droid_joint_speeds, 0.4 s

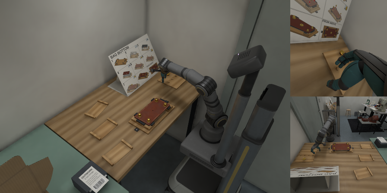R joints 119 -21 106 94 -12 60 62, 498 -81 78, 0 0 -100, 42 -91 -1, 44, tips 12 11 104, 20 68 105, 6 68 105. Torso joints 345. Base. Camera -179 1008 1006, 46 -60 -65, -79 -62 1

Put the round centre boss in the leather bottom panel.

[0.91, 0.04, 0.49, -0.11, 0.51, -0.46, -1.25, 0.45, 0.000, 0.000, 0.000, 0.000, 0.000, 0.000, 0.000, 0.000, 0.000, 0.000, 0.000, 0.000, 0.000]
